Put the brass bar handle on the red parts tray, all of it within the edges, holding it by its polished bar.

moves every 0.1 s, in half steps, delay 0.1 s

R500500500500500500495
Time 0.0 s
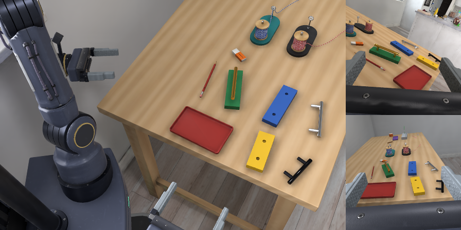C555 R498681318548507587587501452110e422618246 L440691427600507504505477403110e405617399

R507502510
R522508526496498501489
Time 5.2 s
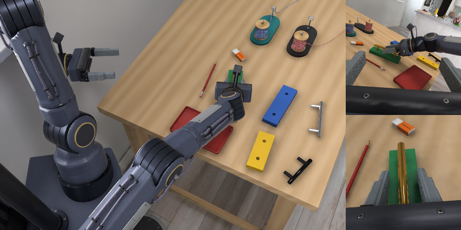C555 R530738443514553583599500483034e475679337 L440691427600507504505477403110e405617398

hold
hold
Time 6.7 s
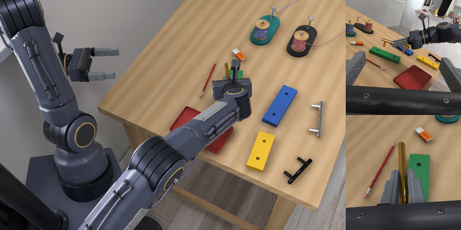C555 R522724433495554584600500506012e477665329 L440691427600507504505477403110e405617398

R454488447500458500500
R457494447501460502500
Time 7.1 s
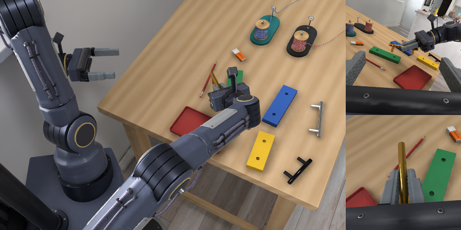C555 R513722423471554579594500534012e480661323 L440691427600507504505477403110e405617399

R457506445500460500500
R455510441500460500500
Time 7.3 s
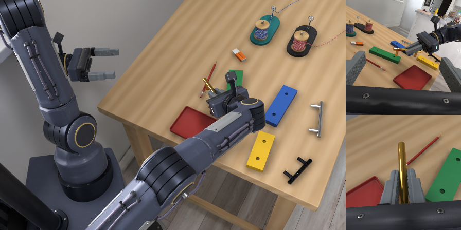C555 R509722418460554574588499547012e482662321 L440691427600507504505477403110e405617399

R455516441500460500500
R456528440500462500500
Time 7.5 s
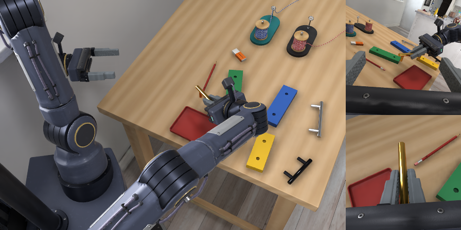C555 R505724412451554568581499559012e483662319 L440691427600507504505477403110e405617399

R459536443498466501500
R469534458498476501500
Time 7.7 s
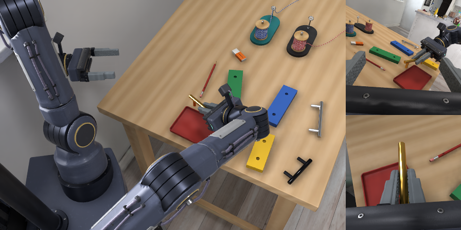C555 R500727406442554561573499569012e485663318 L440691427600507504505477403110e405617399

R484524477500488500500
R491512491
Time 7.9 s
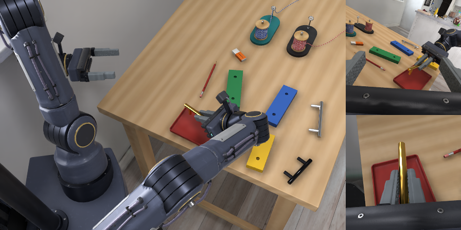C555 R498730403438554557567500574012e486664318 L440691427600507504505477403110e405617399

hold
R498498497
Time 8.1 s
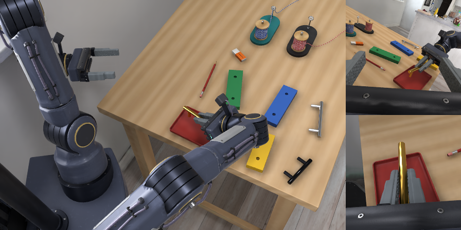C555 R497732402437554556567500574012e486665318 L440691427600507504505477403110e405617399

hold
R499500498
R499506498
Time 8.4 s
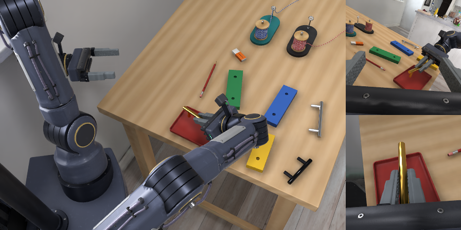C555 R497732402437554556567500574012e486665318 L440691427600507504505477403110e405617399

R499518498501500502500
R499528498
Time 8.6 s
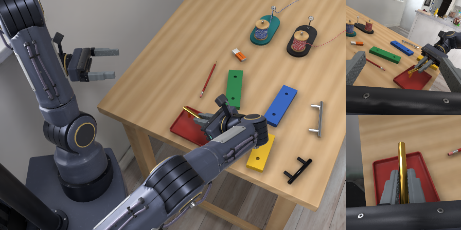C555 R497733402437554556567500574012e486665318 L440691427600507504505477403110e405617399

R499532498
R499526498
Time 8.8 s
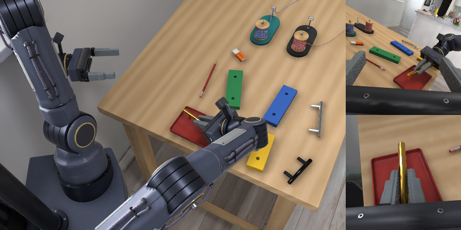C555 R497736403437553556567500575012e487667318 L440691427600507504505477403110e405617399

R500520497
R499514498
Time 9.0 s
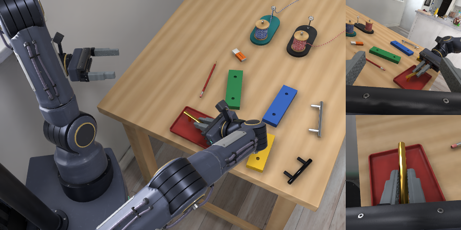C555 R497739403437553556567500574012e487669319 L440691427600507504505477403110e405617399

R499508498
hold
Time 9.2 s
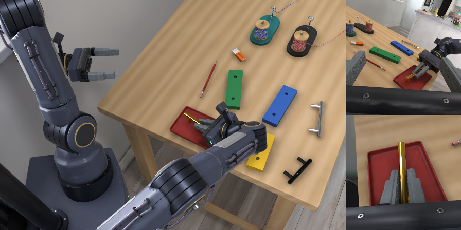C555 R497740403437553557567500574012e488670319 L440691427600507504505477403110e405617399

hold
R498500497500500500518
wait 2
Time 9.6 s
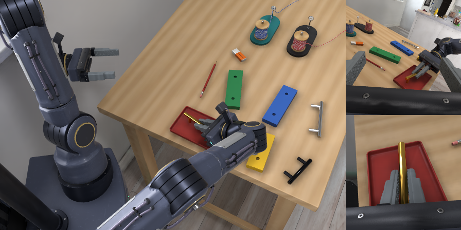C555 R497740403437553557567500574012e488670319 L440691427600507504505477403110e405617399

hold
hold
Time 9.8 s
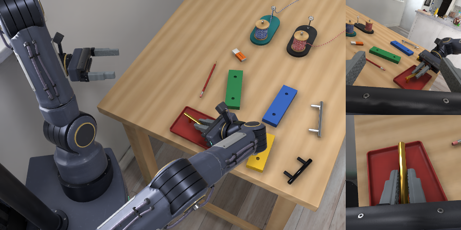C555 R497740402437553557567500574020e488670319 L440691427600507504505477403110e405617399

R499498498
R500494497500500500512
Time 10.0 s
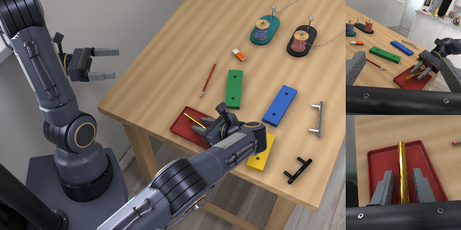C555 R497741402437553557567500574030e488670319 L440691427600507504505477403110e405617399

R504488495
R511470487500500500512
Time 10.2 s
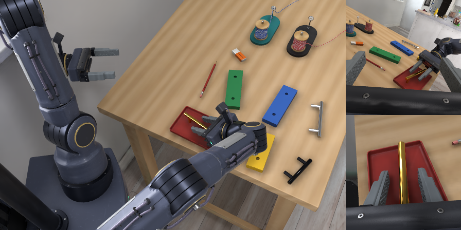C555 R498740402437553556567500574042e488670319 L440691427600507504505477403110e405617399

R519450479
R529428472500500500512
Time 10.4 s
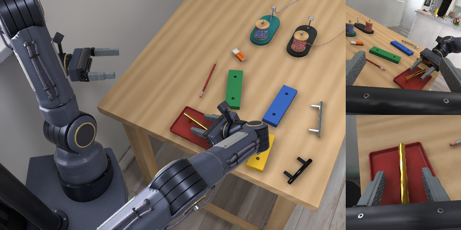C555 R499737401437553556567500574054e488669318 L440691427600507504505477403110e405617399

R534416468
R535410467500500500512
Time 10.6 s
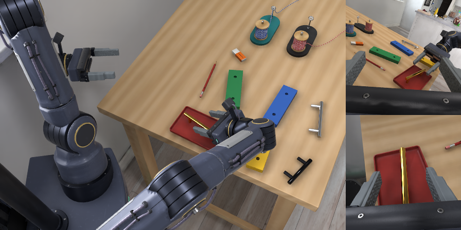C555 R502729398437553556567500574066e488666316 L440691427600507504505477403110e405617399

R532414466
R528422470500498500512
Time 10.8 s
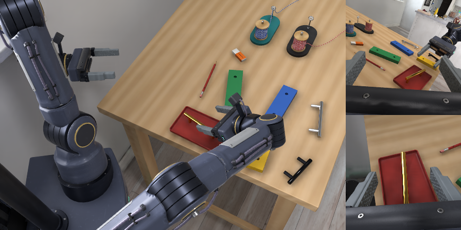C555 R506720395437554557567500574078e488663313 L440691427600507504505477403110e405617399

R519444479
R511466487
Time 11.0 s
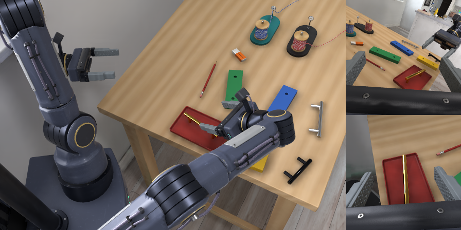C555 R509713392437554556567500575090e488660311 L440691427600507504505477403110e405617399

hold
hold
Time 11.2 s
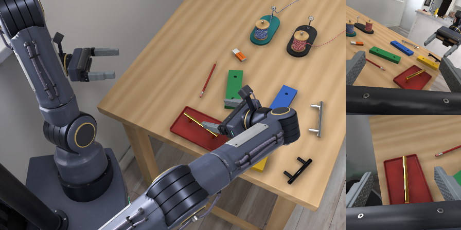C555 R510710391437554556566501575090e488660310 L440691427600507504505477403110e405617399

hold
hold
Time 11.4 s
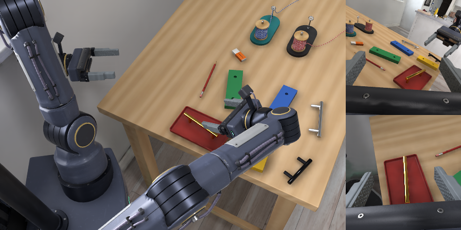C555 R510710391437554556566501575090e488660310 L440691427600507504505477403110e405617399

hold
hold
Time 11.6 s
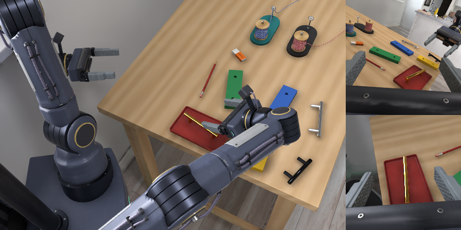C555 R510710391437553556566501575090e488660310 L440691427600507504505477403110e405617399

hold
hold
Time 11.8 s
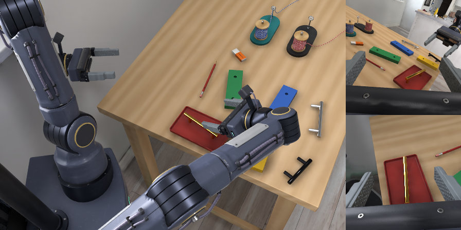C555 R510710391437553556566501575090e488660310 L440691427600507504505477403110e405617399

hold
hold
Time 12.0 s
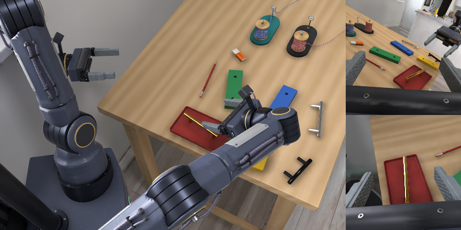C555 R510710391437553556566501575090e488660310 L440691427600507504505477403110e405617399

done
